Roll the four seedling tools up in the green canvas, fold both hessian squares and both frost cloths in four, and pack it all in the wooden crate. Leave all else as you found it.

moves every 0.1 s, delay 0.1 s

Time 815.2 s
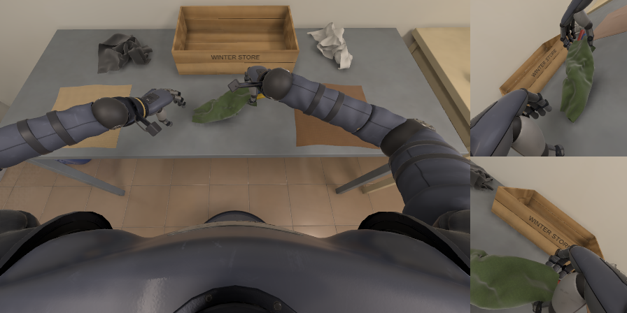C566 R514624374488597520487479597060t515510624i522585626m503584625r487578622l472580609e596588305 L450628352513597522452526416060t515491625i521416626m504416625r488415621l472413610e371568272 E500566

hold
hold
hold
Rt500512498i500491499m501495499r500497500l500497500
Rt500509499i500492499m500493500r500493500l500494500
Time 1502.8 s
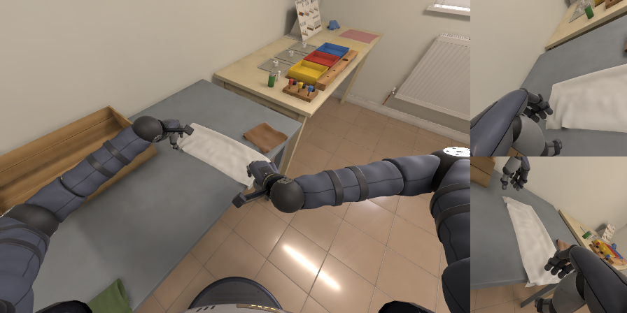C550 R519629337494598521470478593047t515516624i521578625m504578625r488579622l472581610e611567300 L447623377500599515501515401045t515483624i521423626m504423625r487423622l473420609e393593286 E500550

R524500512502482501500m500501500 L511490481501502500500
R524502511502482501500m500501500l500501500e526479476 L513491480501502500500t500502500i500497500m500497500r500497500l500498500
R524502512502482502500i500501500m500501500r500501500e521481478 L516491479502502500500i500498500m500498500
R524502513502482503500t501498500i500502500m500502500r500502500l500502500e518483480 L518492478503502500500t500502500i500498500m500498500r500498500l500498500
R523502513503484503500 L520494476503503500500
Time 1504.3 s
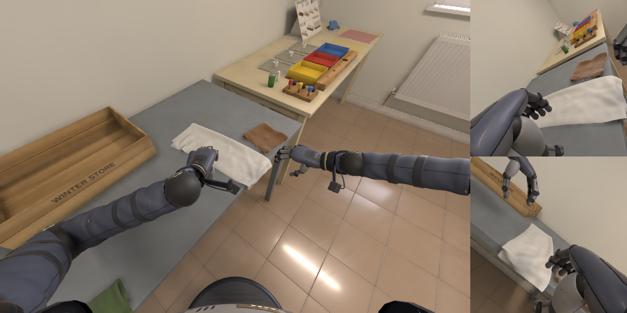C550 R548636357460588524424453545058t515510624i521584625m504583625r487584622l473586610e626561285 L487620340504593535489536407058t514490624i521417626m504416625r487416622l472413609e408610282 E500550

R505510506503497506500 L533513477506502500500
R504507505503499505500 L525511483505502499500
R503505502502499503500 L517509488503501499500
R501503501 L509505493
hold
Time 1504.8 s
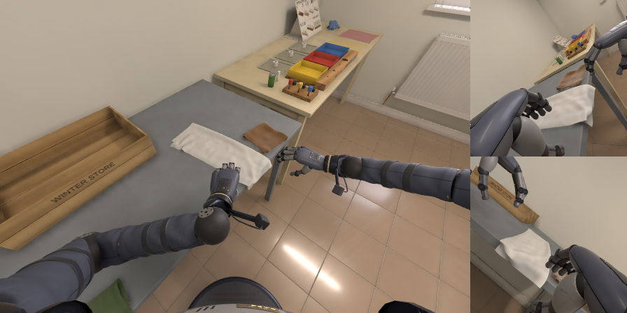C550 R550639359451583526427445539059t515510624i521584625m504584625r487584622l473587610e625566285 L501625330506590543487544411059t515490624i521416626m504416625r487416622l472413609e417617279 E500550

hold
hold
hold
hold
Le496493509
Le493484521
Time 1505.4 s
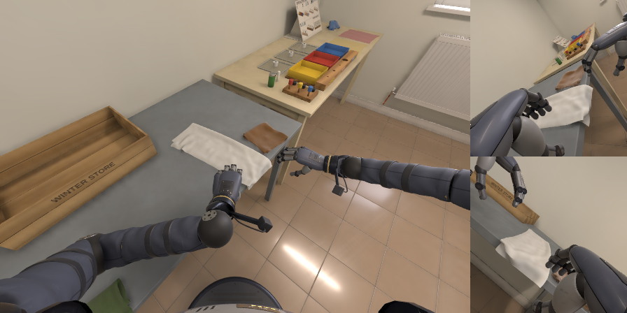C550 R550640360451583526427445539059t515510624i521584625m504584625r487584622l473587610e624567286 L502626330506590543487544411059t515490624i521416626m504416625r487416622l472413609e418617279 E500550

Le493478527
L500500501500500500500e494476528
Le496475528
Le498474527
Le500473525
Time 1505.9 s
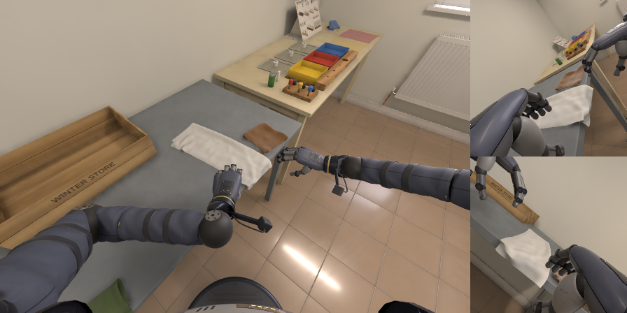C550 R550640360451583526427445539059t515510624i521584625m504584625r487584622l473587610e624566286 L502626330506590544487544411059t515490624i521416626m504416625r487416622l472413609e415603295 E500550

Le502472524
Le503476520
hold
hold
R496501502501500502500t500499500i500501500m500501500r500501500 L504505502502500500500t500501500i500499500m500499500r501499500l500499500
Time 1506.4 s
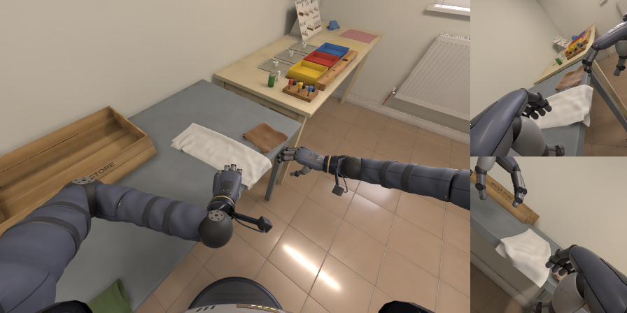C550 R550640359451583526427445539059t515510624i521584625m504584625r487584622l473587610e624567286 L502626330506590543487544411059t515490624i521416626m504416625r487416622l472413609e415594303 E500550

R492503506501500503500t500498500i500502500m500502500r500502500l500501500 L509512504504500500500t500502500i500498500m500498500r501498500
R489506509501500503500 L514519507506499499500r500498500e515509500
R487506511502500504500t500498500m500502500l500502500 L517523509507499499500t500502500i500498500r500498500l500499500
R486507511503500504500t500499500r500501500 L518524510508499499500m500499500
R486506511503501504500t500498500i500502500m500502500r500502500 L518524509508499499500m500499500r500499500l501498500
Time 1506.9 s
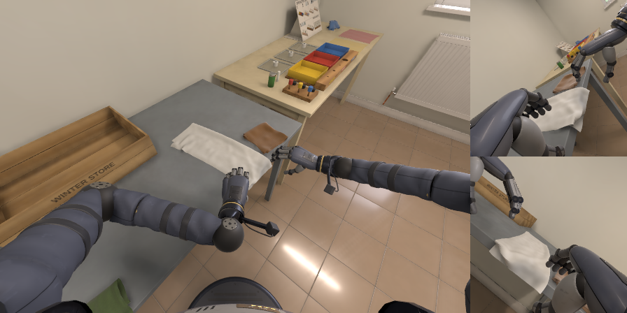C550 R544643365446579529431438537063t515507624i521586625m504586625r487586622l473589609e619573289 L509636335507584554489554417064t515493624i521414626m504414625r488413622l472411609e424599302 E500550

R486506511503501504500t500499500 L518524509508499499500t500501500m500499500r500499500e523513496
R486507511503500505500t500498500i500502500m500502500r500502500l500503499 L517523510508499498500t500502500i500498500m500498500r500498500l500499500e522511497
R487509510503500505500 L510519512508499499500e514508497
R489511508503500505500t500498500i500502500m500502500r500502500 L501515515507500499500t500502500i500498500m500498500r500498500l500497499e506504497
R490511506503500506500r500501500 L497512516507500499500e502502498
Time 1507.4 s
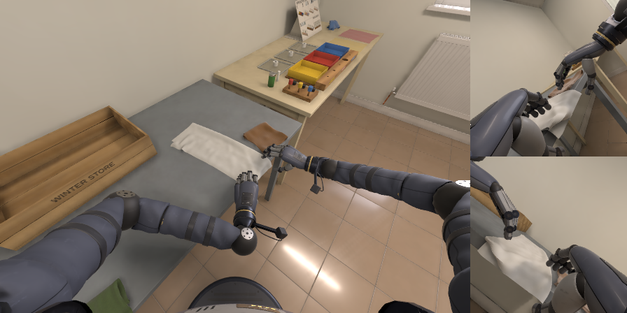C550 R536647370439572533437430534068t515505624i521588625m504589625r487589622l473590609e611582293 L516647342507575566492566425068t515495624i521412626m504412625r488411622l472409609e433605300 E500550

R490511506503500506500 L497511515506500499500e503502499
R491508505 L500507514504500499500e503500501
R493503504 L501503514
R494501503 L502501514
R494501503 L502500513
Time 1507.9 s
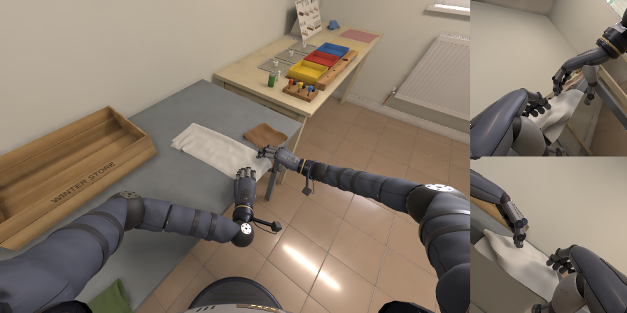C550 R532650373435567535441426532069t515505624i521589625m504590625r487590622l473591609e605588296 L516650350508571570493571430069t515495624i521411626m504411625r488410622l473408608e435604300 E500550

R496501502 L501500508
L500500502
hold
hold
R500498499i500499500r500498500l500499500 L502499502t500498500r500502500l500502501
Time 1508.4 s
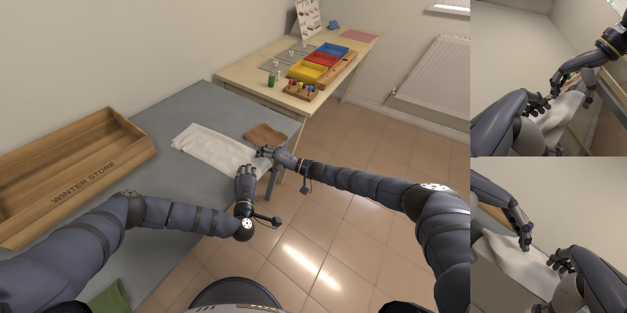C550 R531650374435567535441426532069t515505624i521589625m504590625r487590622l473591609e604588296 L516650352508571570493571430069t515495624i521411626m504411625r488410622l473408608e435604301 E500550

R500497499t500505500i499497500m500499500r500495500l500496500 L503497504t500494500i500502500m500501500r500505500l500505501
R501496499t500503500i500496500m500497500r500497500l500498500 L504496504t500496500i500503500m500503500r500503500l500503501
R502496498t500505500i500495500m500495500r500495500l499499499 L505495502t500495500i500504500m500505500r500505500l500504500
R503495497t500504500i500495500m500495500r500495500l499502499 L504495499t500496500i500504500m500505500r500505500l500504500
R504495497t500504500i500495500m500495500r500495500l499498499 L503495497t500495500i500504500m500505500r500505500
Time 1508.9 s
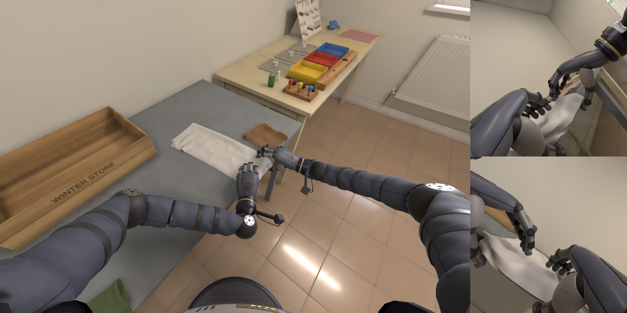C550 R531648373435567535441426532059t515510624i521583625m504585625r487583622l474583611e607587295 L518648353508571570493571430058t515489624i521415626m504416625r488417622l473415610e437604301 E500550

R504495497t500504500i500495500m500495500r500495500l499497498 L502495496t500496500i500505500m500505500r500505500l499503500
R504495497t500504500i500495500m500495500r500495500l499496498 L502495495t500496500i500505500m500505500r500505500l500504500
R504496497t500504500i500495500m500495500r500495500l499500499 L502496496t500496500i500505500m500505500r500505500
R503496497t500508500i500495500m500495500r500495500l500495500 L501496496t500496500i500505500m500505500r500505500l500504500
R503496498t500504500i500495500m500495500r500495500 L501497496t500496500i500505500m500505500r500505500l500504500
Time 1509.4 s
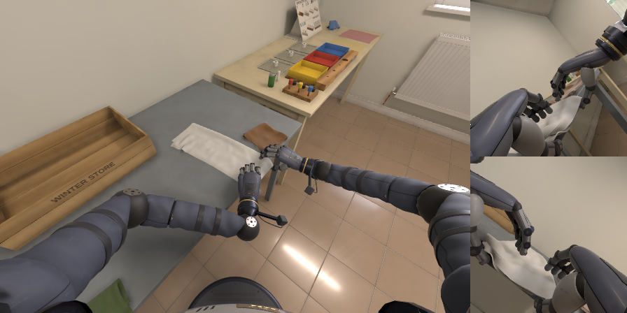C550 R533646371435567535441426532046t515515624i521576625m504578625r487576622l472579609e609585294 L519646351508571570493571430046t515483624i521422626m504423625r488424622l473420609e437604301 E500550

R503497498t500507500i500495500m500495500r500495500l500495500 L500497497t500497500i500505500m500505500r500505500l500507500
R501498499t500504500i500495500m500495500r500495500l500495500 L499498498t500496500i500506500m500505500r500505500l500503500e500496503
R500499501t500508500i500495500m500495500r500495500l500495500 L497499500t500493500i500506500m500505500r500505500l500504500e498496503
R499500502t500504500i500495500m500495500r500495500l500495500 L497499500t500496500i500506500m500505500r500505500l500504500
R499500501t500505500i500495500m500495500r500495500l500495500 L497499500t500493500i500506500m500505500r500505500l500508500
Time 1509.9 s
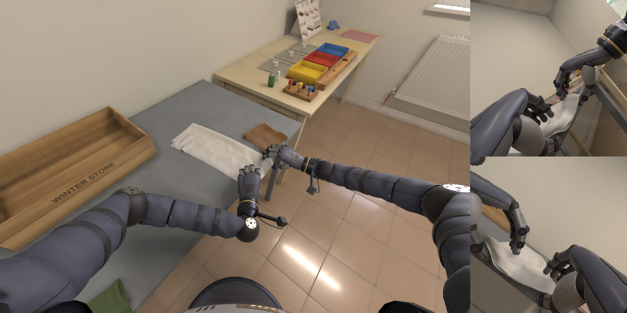C550 R534645371435567535441426532027t515526625i521567625m504569625r487567622l472569609e610584293 L519645350508571570493571430029t516476624i521432626m504432625r488433622l473428610e436603302 E500550

Rt500505500i500495500m500495500r500495500l500495500 L497500499499500500500t499496500i500506500m500505500r500505500l500505500
R500500500500500499500t500505500i500495500m500495500r500495500l500495500 L498500499498500501500t499493500i500506500m500505500r500505500l500506500
R501500500499500498500t500505500i500495500m500495500r500495500l500495500 L499500499498500501500t500496500i500506500m500505500r500505500l500506500
R501500500499500498500t500505500i500495500m500495500r500495500l500495500 L499500499498500500500t500496500i500506500m500505500r500505500l500506500
R501500499499500498500t499505500i500495500m500495500r500496500l500495500 L499500499498500500500t500496500m500505500r500504500l500505500
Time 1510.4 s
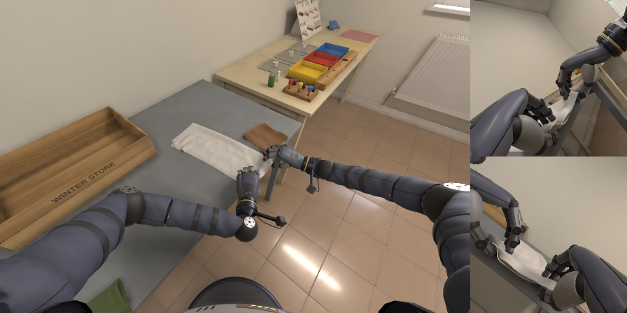C550 R534645371436569534439428533012t516533625i521559626m504561625r487559622l472561609e611583294 L518645350507573568492569428013t515468624i521442626m504440625r488441622l472439610e435602302 E500550

Rt499505500i500495500m500495500r500494500l500495500 L499500499498500500500t500496500i500507500m500505500r500505500l500506500
R501500500499500499500t500506500i500494500m500494500r500494500l500494500 Lt500495500i500506500m500505500r500505500l500506500
Rt500506500i500494500m500494500r500494500l501494500 L500500499t500495500i500508499m500505500r500505500l500506500
R500500500t500507499i500493499m500493499r500494500l501494500 Lt500495500i500507498m500506500r500506500l500506500
Rt500508499i500493498m500492499r500495500l500495500 Lt500494500m500506500r500506500l501505499
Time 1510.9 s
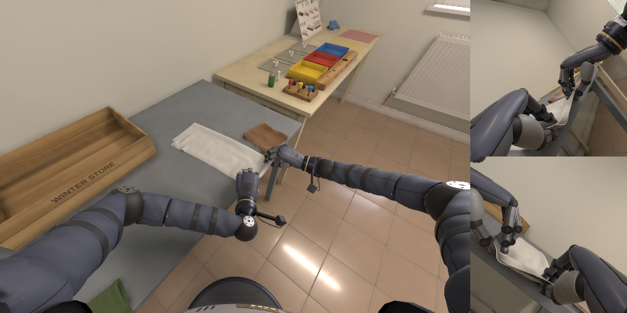C550 R535645371437571533438429534002t515537626i521553627m503555627r487550622l472552609e611583294 L518645349507574567492567427002t515465625i522448626m504447626r488449622l472448610e434602302 E500550

Rt500504499m501492499 Lt500497499i499504499m500506499
Rt501512496i499492497m501495497 Lt501487496i498509497m501504498
Rt501521493i498488496m501493496 Lt502479492i498513495m501506496
Rt502527490i498485494m501492495 Lt502473490i498515494m501507496
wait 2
R501497500 L499496500
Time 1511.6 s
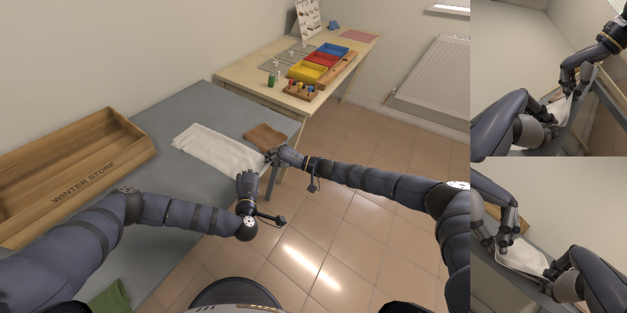C550 R535645371437571533438429534001t516538626i522553626m504554627r487547622l472549609e611583294 L518645349507574567492567427000t515463625i523449626m504449626r488453622l473451609e434602302 E500550

R501491499 L499491499
R502484498 L499485499
R502479498 L498479499t501481493i497512495m500506497
R500475499500500499500 L497475498499500500500e494489507
R497473498 L496473497t501480493e493487508
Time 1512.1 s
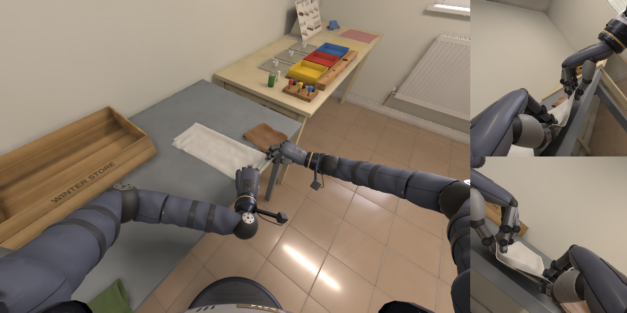C550 R535638370438571533438429534001t516538626i523553626m504554627r487547622l472549609e614579292 L517637349508574567492567426000t515464625i522449626m503450626r488453622l473451609e433601303 E500550

R495470498499500499500 L494470497498500501500t502479493e492487508
R493467498499500498500 L493468497497500501500i498512495e490487507
R492464497499500498500 L492466496497500500500t502478492e490486507
R492463496499500498500 L492464495497500500500i498513495e491485508
R494463496499500498500 L493463496497500501500t502477492e494485508
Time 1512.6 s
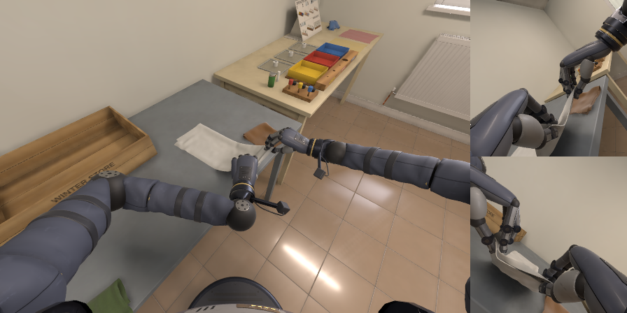C550 R531618368440574532435432535001t516538626i523553626m504554627r487547622l472549609e621565291 L513618347507578563492563423000t515463625i523448626m503450626r488453622l473451609e427591308 E500550

R496463496 L495463496498500501500e497485508
R497462496 L497463495498500500500e500484508
R498462496 L498463495t501477491e501484508
R498460496 L498461495499500500500t502476491m501506497e503484508
R498460496 L498460496i496515494e505483509
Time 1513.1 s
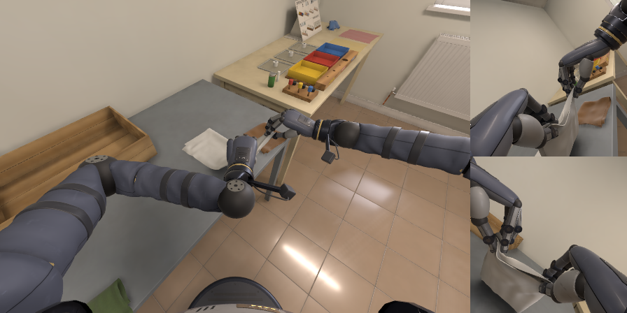C550 R530600366441574532435433535001t516538626i523553626m504554627r487547622l472549609e624555289 L511599345507579560491561421000t516463625i524449626m503450626r488453622l473451609e426585312 E500550

R498460497 L498460496499500501500e506482509
R499459497 L498460496t502475491m501507497e507480509
R500459497 L499460496499500500500t502475490m501507496
R500460497 L500460496
R501459497 L501459496499500500500
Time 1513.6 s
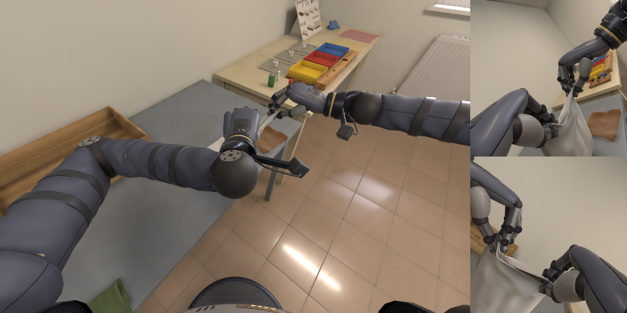C550 R529575364441574532435433535001t516538626i523553626m504554627r487547622l472549609e626537285 L511575342507581559491559420000t515463626i523448626m503450626r488453622l473451609e431573318 E500550

R503458497 L502459496t502475490e514476508
R505458495 L505458495e514463509
R507457494 L507457494499500500500e510443508
R509458493 L508458492
R510462492 L509462491e506442500
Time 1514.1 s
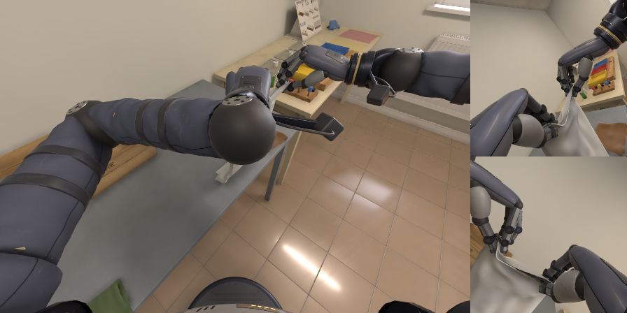C550 R531554361441574532435433535001t516538626i523553626m504554627r487547622l472549609e626524280 L513554340507581558491558419000t515463625i523448626m503450626r488453622l473451609e436556321 E500550

R511467492e503489484 L511468491e505442496
R511472492e505497485 L510471491e509456495
R512479491e507501486 L511478490499500500500e512468494
R512484491e507503487 L512484490e512473494
R510489492e506504490 L510490492e510480495
